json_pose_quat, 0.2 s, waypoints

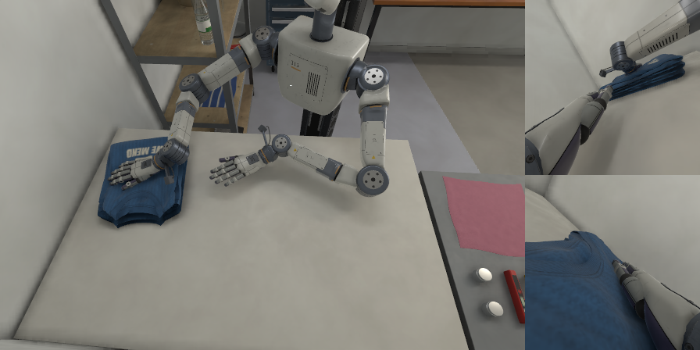R 758 -317 795, 27 -25 -93, 67 -64 37, 31, tips 55 104 74, 27 145 95, 4 155 100, -18 146 96, -40 123 83. L 530 -59 806, 41 -40 -82, -78 30 -54, 29, tips 55 -104 75, 27 -142 99, 5 -153 102, -18 -144 97, -40 -122 85. Base. Camera 891 364 1641, -43 -33 -84, -58 81 -2
{"right": {"position": [0.758, -0.317, 0.795], "rotation": [0.170, 0.903, 0.386, 0.075], "gripper": 0.031, "thumb": [0.055, 0.104, 0.074], "index": [0.027, 0.145, 0.095], "middle": [0.004, 0.155, 0.100], "ring": [-0.018, 0.146, 0.096], "little": [-0.040, 0.123, 0.083]}, "left": {"position": [0.530, -0.059, 0.806], "rotation": [0.070, -0.512, 0.804, -0.293], "gripper": 0.029, "thumb": [0.055, -0.104, 0.075], "index": [0.027, -0.142, 0.099], "middle": [0.005, -0.153, 0.102], "ring": [-0.018, -0.144, 0.097], "little": [-0.040, -0.122, 0.085]}, "base": [0.000, 0.000, 0.000]}

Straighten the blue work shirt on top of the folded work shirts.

{"right": {"position": [0.757, -0.316, 0.786], "rotation": [0.158, 0.906, 0.387, 0.069], "gripper": 0.016, "index": [0.027, 0.140, 0.100], "middle": [0.004, 0.150, 0.105], "ring": [-0.018, 0.141, 0.102], "little": [-0.040, 0.125, 0.081]}, "left": {"position": [0.531, -0.060, 0.805], "rotation": [0.070, -0.513, 0.804, -0.292], "index": [0.027, -0.144, 0.095], "middle": [0.005, -0.153, 0.103]}}
